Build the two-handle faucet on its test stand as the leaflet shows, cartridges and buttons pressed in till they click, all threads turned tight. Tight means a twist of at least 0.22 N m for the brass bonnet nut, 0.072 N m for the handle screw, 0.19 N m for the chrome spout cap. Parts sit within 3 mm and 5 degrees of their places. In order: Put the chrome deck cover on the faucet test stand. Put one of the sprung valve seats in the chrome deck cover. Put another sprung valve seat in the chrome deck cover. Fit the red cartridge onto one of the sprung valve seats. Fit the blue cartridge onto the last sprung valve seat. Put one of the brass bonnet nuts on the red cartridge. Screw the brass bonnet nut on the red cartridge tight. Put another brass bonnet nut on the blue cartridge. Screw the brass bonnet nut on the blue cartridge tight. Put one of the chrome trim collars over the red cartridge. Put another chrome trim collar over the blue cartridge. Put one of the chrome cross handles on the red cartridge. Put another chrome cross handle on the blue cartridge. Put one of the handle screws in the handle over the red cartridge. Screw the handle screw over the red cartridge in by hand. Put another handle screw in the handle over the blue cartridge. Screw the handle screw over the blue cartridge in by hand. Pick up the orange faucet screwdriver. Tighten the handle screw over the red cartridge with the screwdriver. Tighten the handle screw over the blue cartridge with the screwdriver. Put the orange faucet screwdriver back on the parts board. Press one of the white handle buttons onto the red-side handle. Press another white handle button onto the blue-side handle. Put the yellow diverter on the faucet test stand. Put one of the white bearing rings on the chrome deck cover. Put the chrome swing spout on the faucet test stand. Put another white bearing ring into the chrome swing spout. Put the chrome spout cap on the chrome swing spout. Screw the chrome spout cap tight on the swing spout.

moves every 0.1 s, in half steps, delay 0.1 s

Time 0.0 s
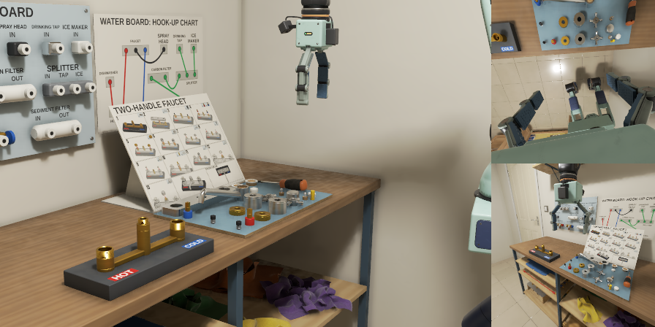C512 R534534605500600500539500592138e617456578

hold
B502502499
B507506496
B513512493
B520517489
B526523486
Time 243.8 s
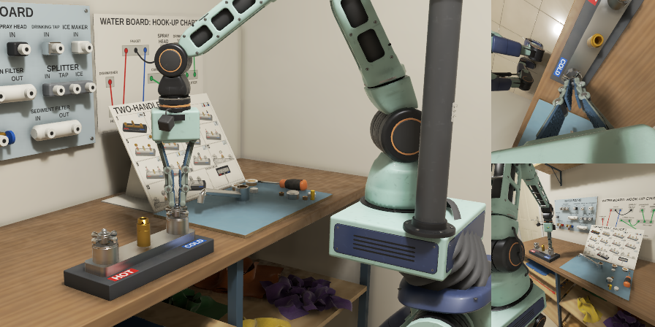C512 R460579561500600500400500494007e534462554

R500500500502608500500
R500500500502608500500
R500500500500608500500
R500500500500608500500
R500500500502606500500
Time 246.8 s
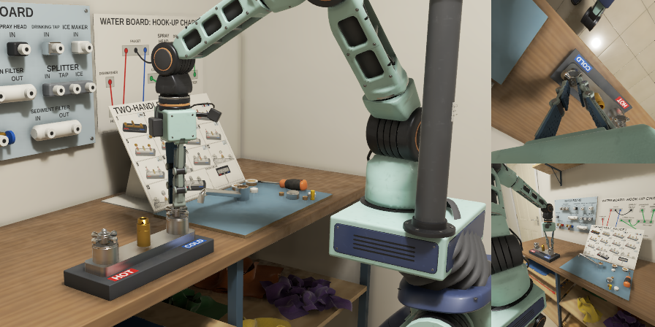C512 R460579561500600500542500409019e530471524

R509452516500496500500
R527462545500478500500
R544490575500462500500
R551506590500456500500
R553508593500454500500e509484550
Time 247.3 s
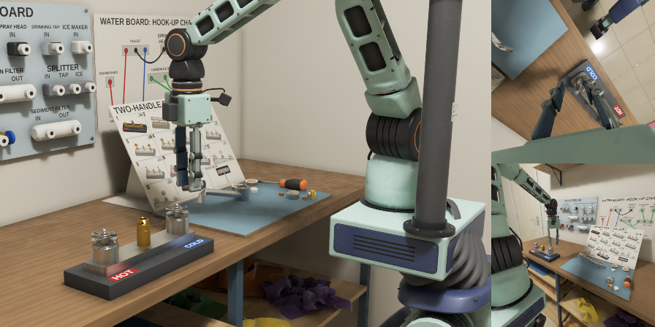C512 R467572573500600500559500419044e536465531

R551510592500456498500
R553510593500456498500
R553510591500456500500
R551510590500456500500
R553512593500456498500
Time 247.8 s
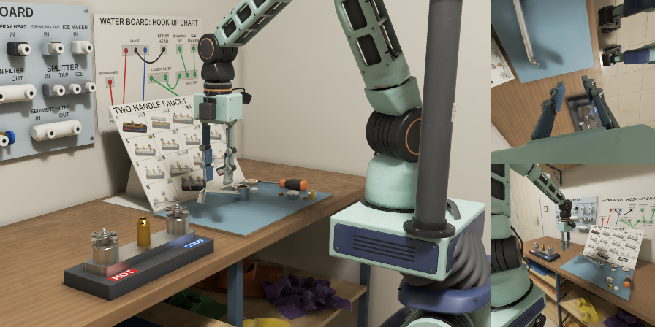C512 R482575598499600500587500450044e538461546

R551512592502456500500
R553510593502456500500
R553510591500456500500
R551512590500456498500
R551512592500456498500e480512547
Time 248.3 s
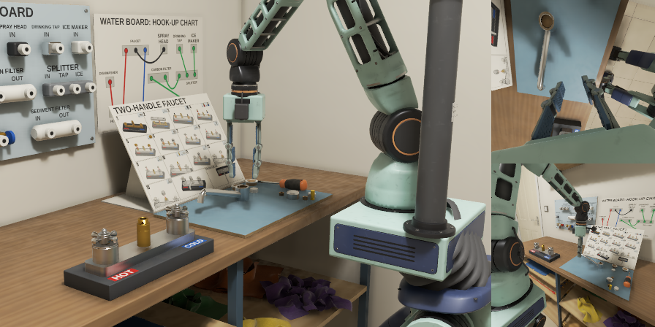C512 R496578623500600499599500490044e536462559

R551510590502456500500e483514550
R551510590502456500500
R551510590500456500500
R551512590500456500500
R553512593502456500500
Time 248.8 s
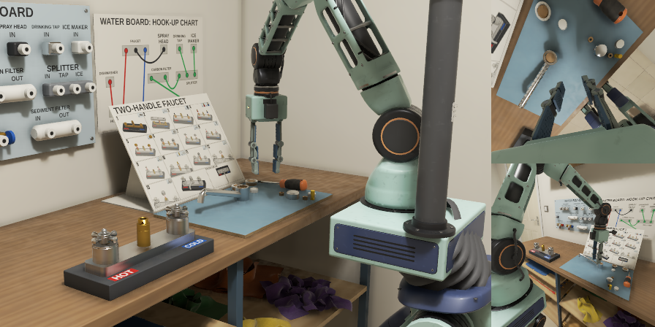C512 R510581648500600499595500531044e532466575

R553510593502456500500
R553510593502454500500
R551512592500454500500
R553512593500456500500e508536572
R549514588502458500500e511536567
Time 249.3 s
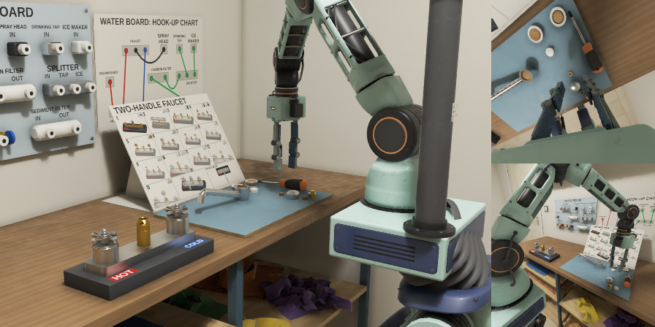C512 R525584674500600499574500568044e534473595

R537524565502468502500
R524534539502480500500
R509526518
R501508504502498500500
hold
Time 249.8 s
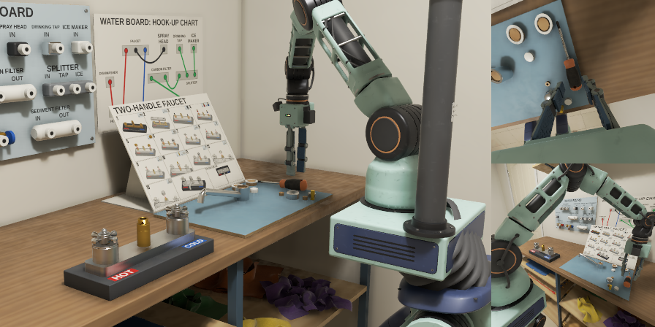C512 R532590686500600499558500581044e535481608

hold
R498516502
R500532502
R500538502
R500536500502498500500
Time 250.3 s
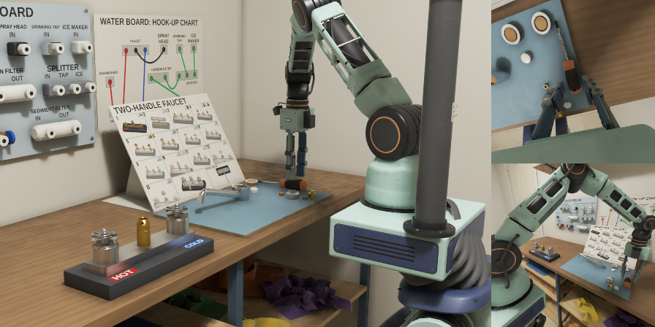C512 R532594687500600500558500581044e535482609

R500534500
R500530500
R500518500
hold
hold
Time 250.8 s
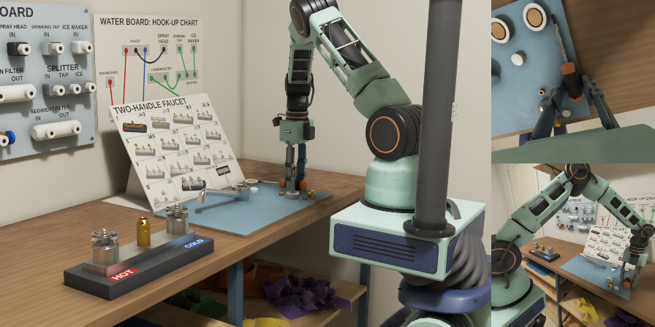C512 R532602687500600501557500582044e534485612

R500498500500500500460
R500500500500500500460
R500500500500500500460
R500500500500500500465
hold
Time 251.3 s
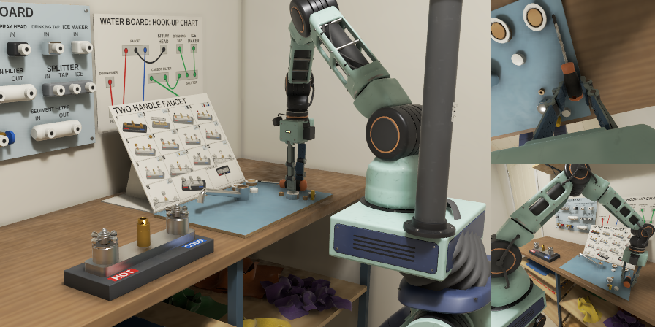C512 R532601687500600501557500582033e534485612

hold
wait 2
R500470500
R500440500
R500410500
R497398493e509466463
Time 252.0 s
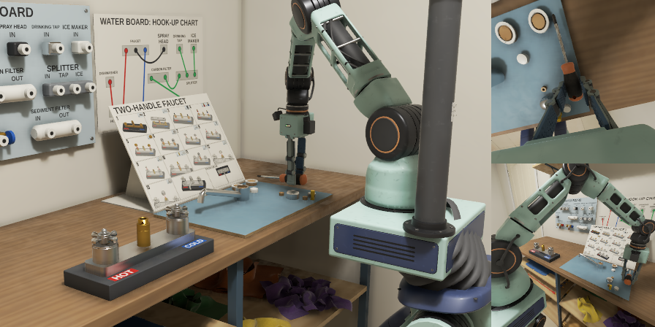C512 R532595687500600501557499582032e535482610

R491402470496500497500e504462452
R483418444497500495500
R478446419495500493500
R473476400494500491500
R470494393494500491500
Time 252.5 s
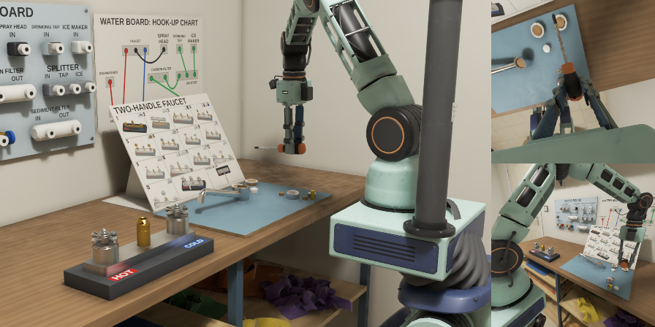C512 R529572675502600499557499582032e538471595

R470498391494500491500
R471500389491500492500
R470500391491500492500
R470500391494500491500
R472500392494500491500
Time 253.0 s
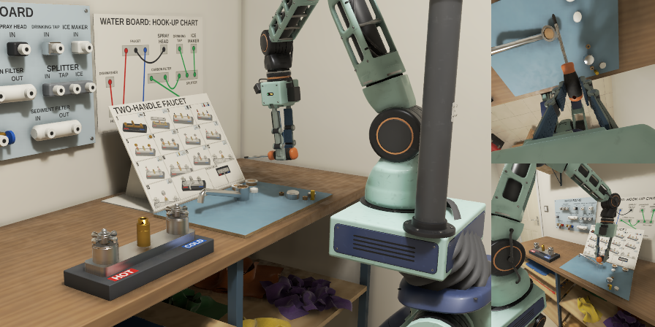C512 R521572646510599494557499582032e541462577

R470500391491500492500
R470498393493500493500
R472498394493500493500
R471500389493500493500
R470500391493500493500
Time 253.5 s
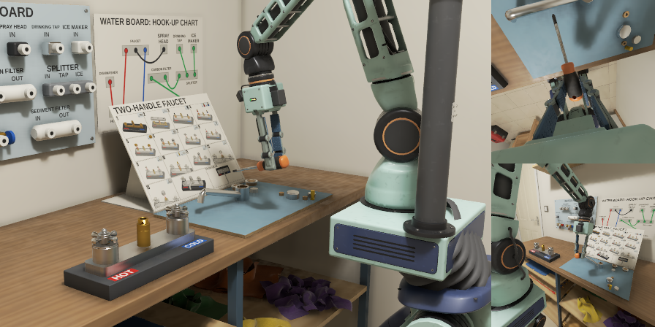C512 R513571617518598489557499582032e548458566

R470500393493500493500
R472500394491500492500
R472500394491500492500
R470498393493500493500e492502476
R470498393493500495500e488502474
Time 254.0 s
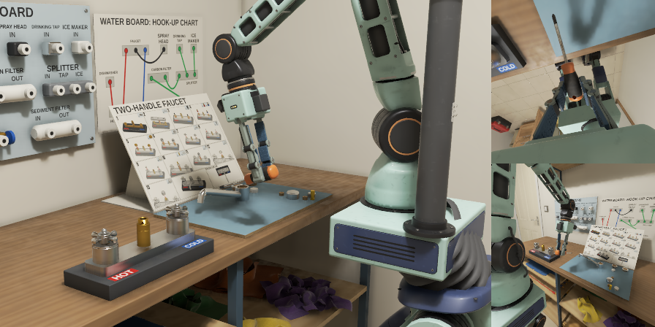C512 R505572587526595484557499582032e549457560

R470500391493500495500
R472500394493500493500
R470500393493500493500
R470500395493500493500
R470500393493500493500
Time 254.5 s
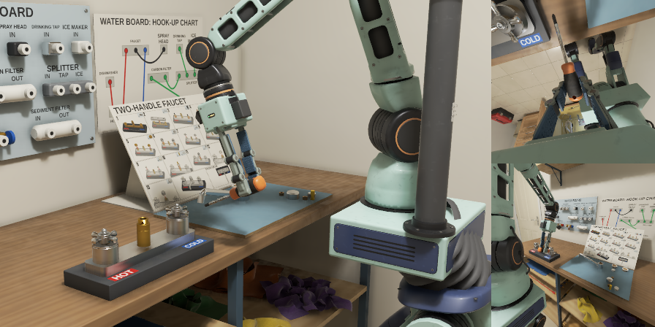C512 R497571557532592479556499583032e545458553

R470500391493500493500
R470500391493500493500
R468500393493502495500
R468508395493502495500
R470522407493500495500
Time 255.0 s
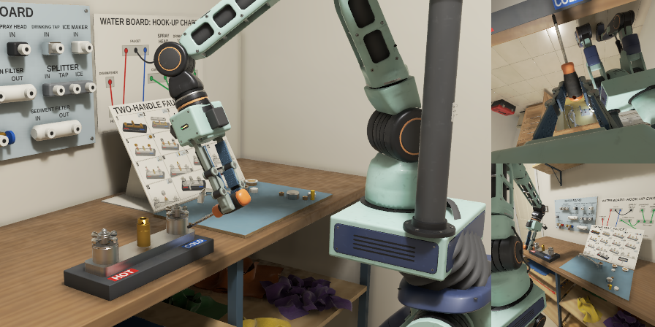C512 R489571528539589475556499583032e535463545

R475550445495500495500e451534469
R481570482
R483556505498502502500
R481528513
R481504513501500504500
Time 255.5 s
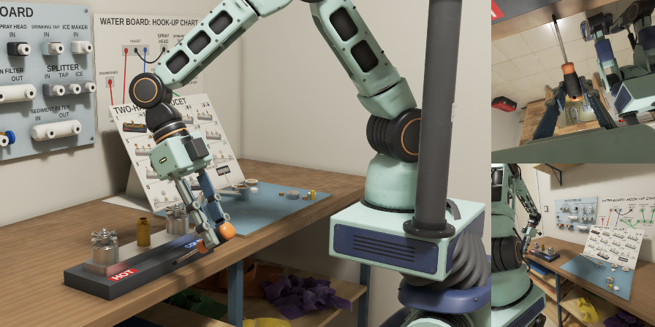C512 R483584515543586472556499583032e523471539

R484490511505500507500
R484482511506500511500
R481478513508500514500
R475476514509498516500
R473474516511498518500
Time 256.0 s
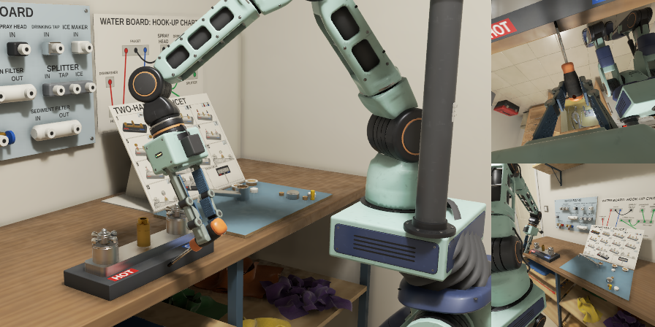C512 R479581518537589475556499583033e525470539

R470472519511500518500
R472474519511500518500
R470476521511500518500
R468478523513500519500
R468482523513500517500
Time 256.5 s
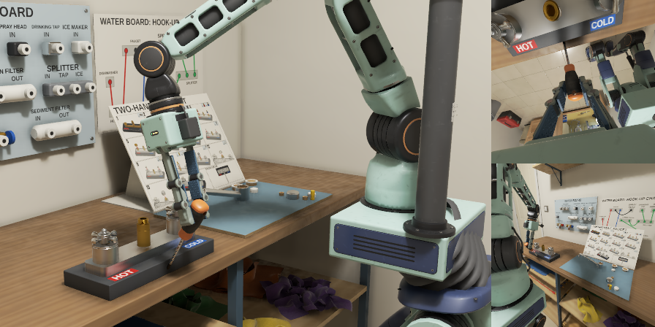C512 R471574523523596484556501583032e532465540

R466486522513500517500
R466490522513500519500
R466490522513500521500
R466494522513500521500
R470496521511500518500
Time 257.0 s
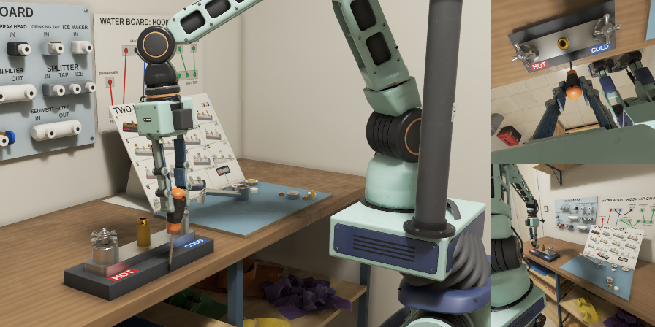C512 R462571529508600495556500583032e536463540

R481498513
hold
hold
hold
R503486496
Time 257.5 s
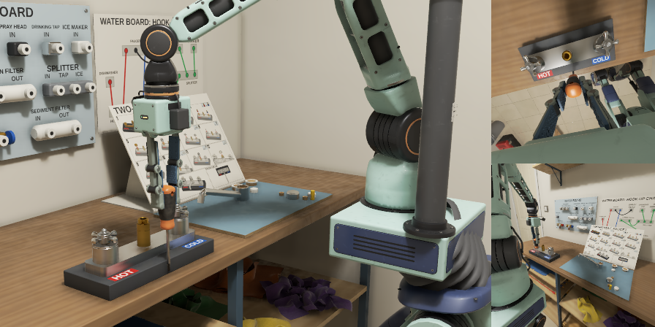C512 R459570532501600499556500583031e537463540

R505470493502498502500
R501454492502492502500
R495448493500482500500
R489460494500462498500
R487474494500442498500
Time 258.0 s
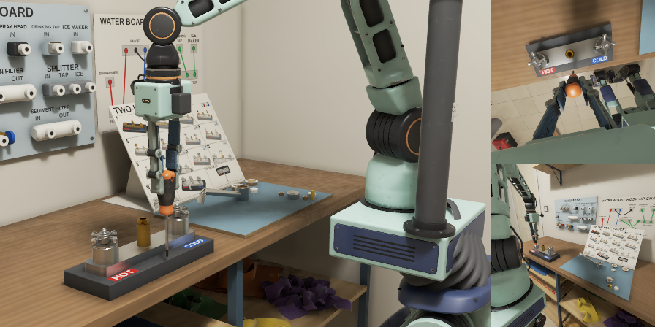C512 R458561531499600500550500586031e540461541

R487480494500434498500
R487480494500432500500
R485482491500432500500
R483482493500432498500e487506496
R481482491500432498500
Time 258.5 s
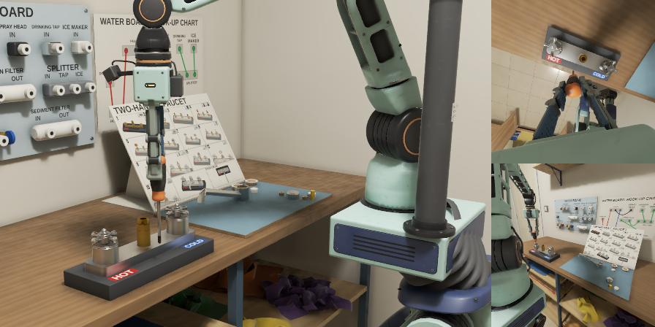C512 R455555529500600501492499600031e538462542

R483482491500432500500
R483482493500430500500
R483482493500432500500
R481482491500432500500
R483482491500432500500
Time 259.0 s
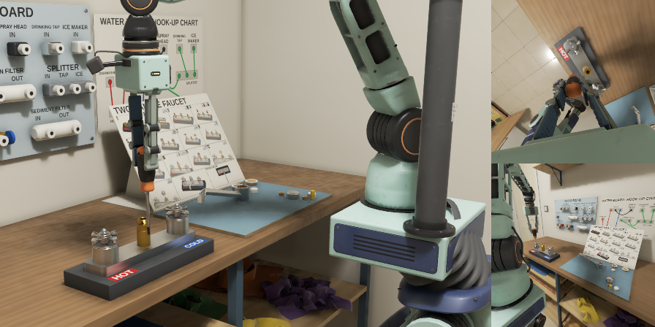C512 R450550527500600501433499574031e534464543

R481482491500430500500
R481482493500430500500
R483482493498432500500
R483484491498432500500
R481482491500430500500
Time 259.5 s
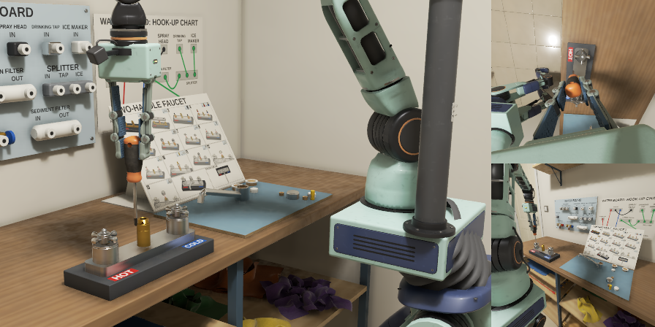C512 R445545524500600501402500519031e530466544

R481482491500430500500
R483482491500432500500
R483482493500432500500e484512497
R483482493500432500500e484512497
R483486491500432500500e482512501
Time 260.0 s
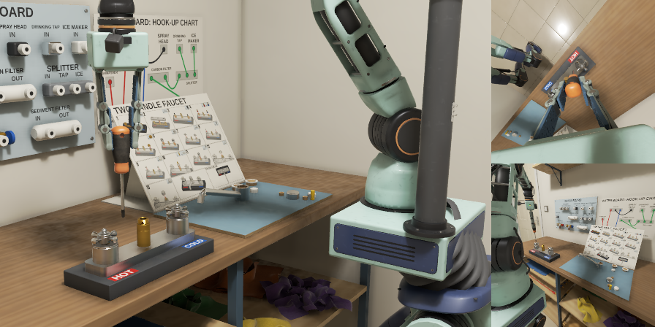C512 R440540522499600501411500455031e525468545

R485488493500430500500
R487492494500430500500
R487496494500432500500
R489500494500436500500
R489520494500458500500
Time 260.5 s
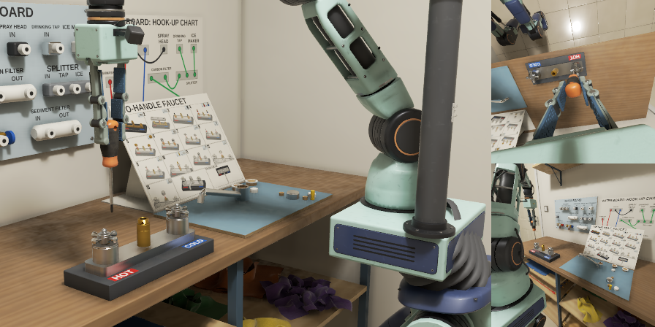C512 R436538520499600501457500410031e520472546

R489534496498482500500
R492526497
R496508499500498500500
hold
hold
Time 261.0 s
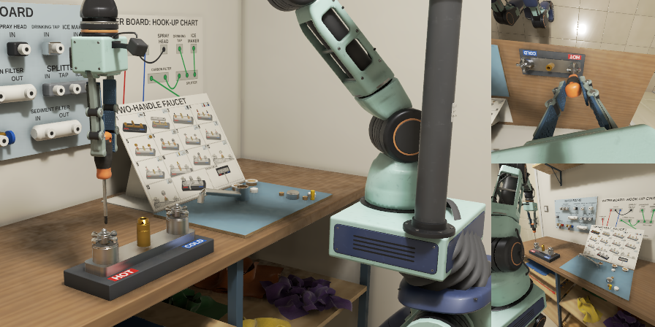C512 R434543519499600500476500403031e517474547

R502498498
R505500497
R505500497
R505502497
R504502499500500498500
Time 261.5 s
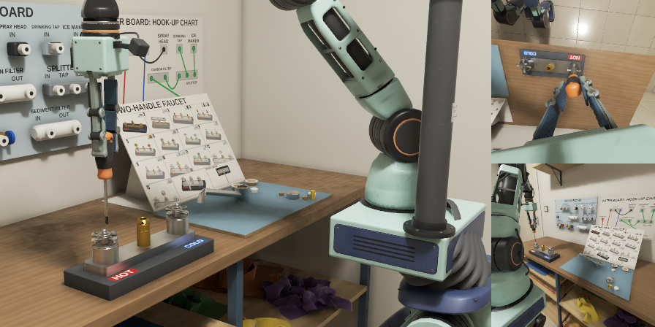C512 R435543519499600500476500403031e518473547

R504502499
R502504500
R500508500
R500510500
R500510500
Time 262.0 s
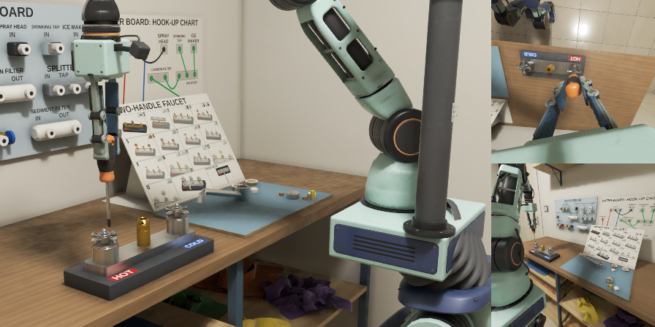C512 R435544518500600501477501403031e518473546

R500510500
R500510500
R500510500
R500510500
hold
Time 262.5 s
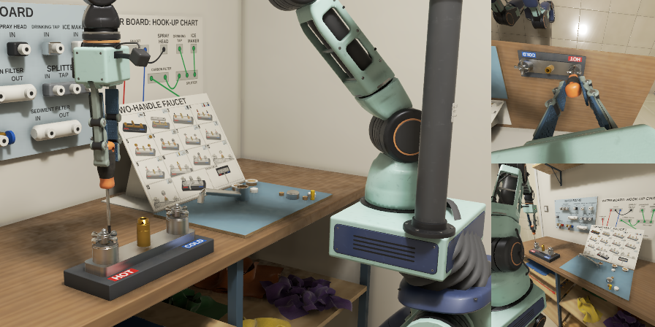C512 R435547518500600501477501403031e518473547

R500504500
hold
hold
hold
R498496500
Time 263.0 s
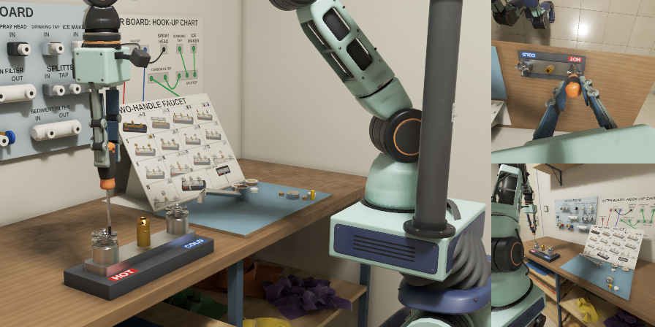C512 R435547518500600501477501403031e518473547

R498486502
R498478502
R496480501498500500500
R496488501
hold
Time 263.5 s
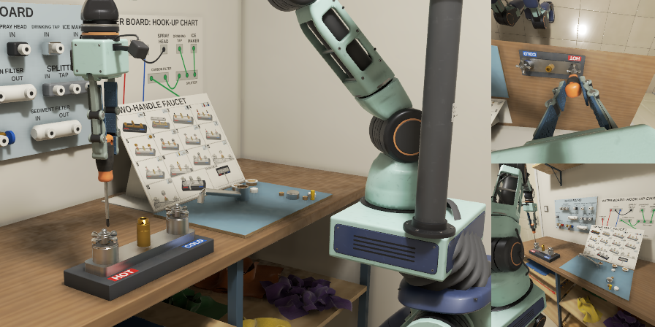C512 R434544519500600500476500403031e518474547

hold
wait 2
R498500500
R494500501
R494500501
R496502501500500502500
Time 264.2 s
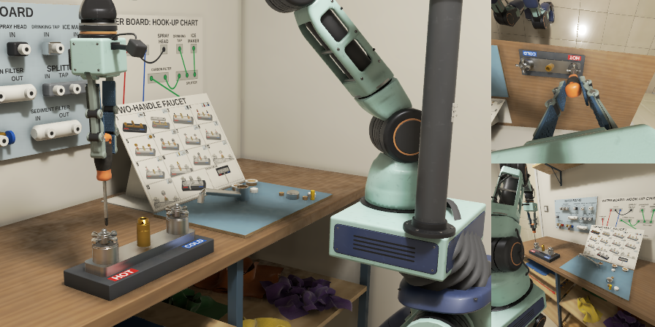C512 R434543519500600500476500403031e517474547

R496502499
hold
R498502500
hold
R500506502
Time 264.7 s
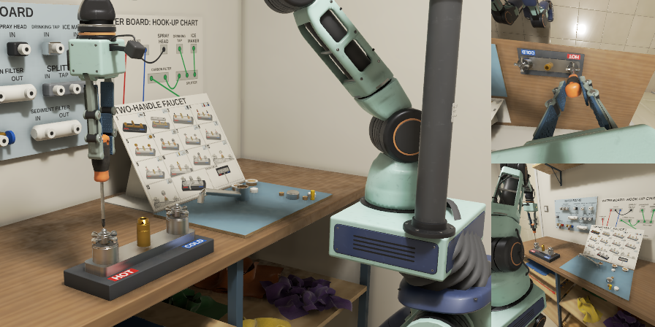C512 R433544519499600500477499403031e516475547

R500508500
R500508500
R500508500
R500508500
R500510498
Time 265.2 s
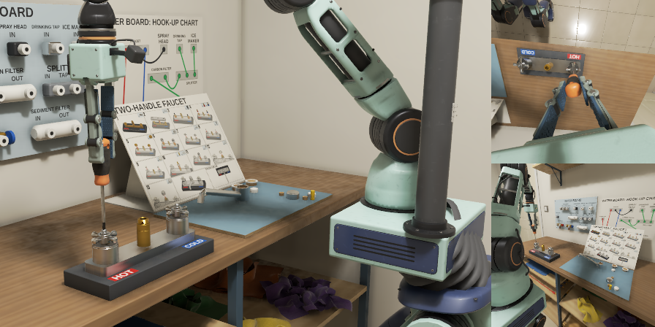C512 R433546519499600500476500403031e516475547

R500500500
R498500500
hold
hold
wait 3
R500504500
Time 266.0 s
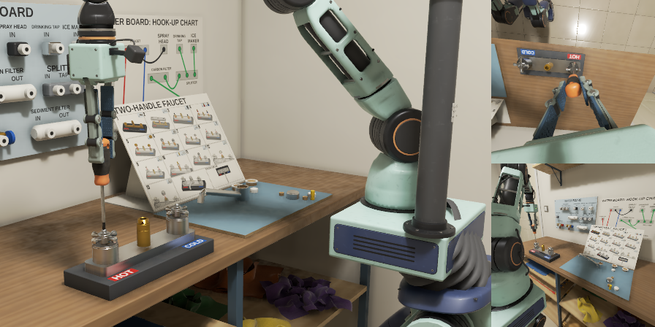C512 R433546519500600500476500403031e516475547

R498506498500506500500
R498508498500538500500
R498508498500570500500
R498510498500586500500
R498510498500590500500
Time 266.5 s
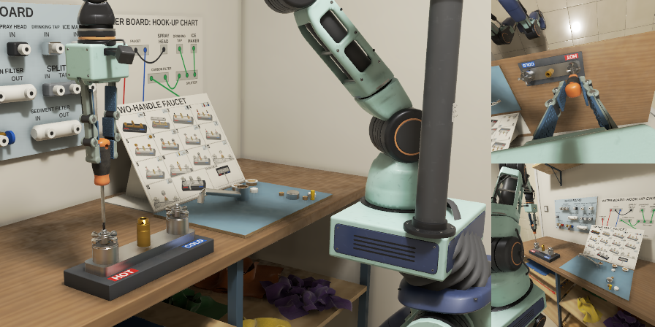C512 R433546519500600500445500417031e516475546

R498510498500588500500
R498510498500588500500
R496508497500590500500
R496506497500590500500
R496508499500588500500
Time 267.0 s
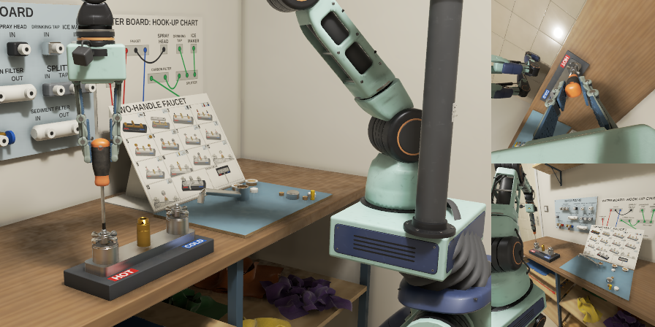C512 R432546518500600500401500485031e517475542

R500508502498588502500
R500510500500590502500
R498510500500590500500
R498510500500588500500
R498510502498590500500
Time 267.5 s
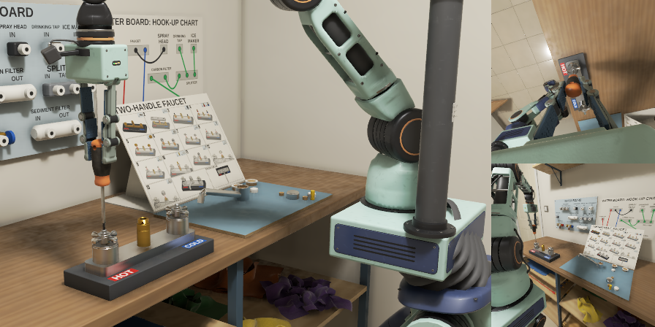C512 R432546518499600500422499563031e518475539

R498510500500588500500
R498510500500588500500
R498510500500588500500
R497510504498588500500
R498510500500588500500
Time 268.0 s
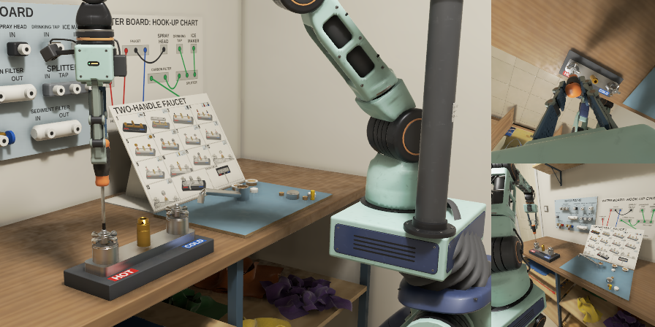C512 R432546519499600500494500600031e518475536

R500510500500588500500
R500510502500590500500
R500510500500590500500
R500510500500590500500
R500510500500588500500
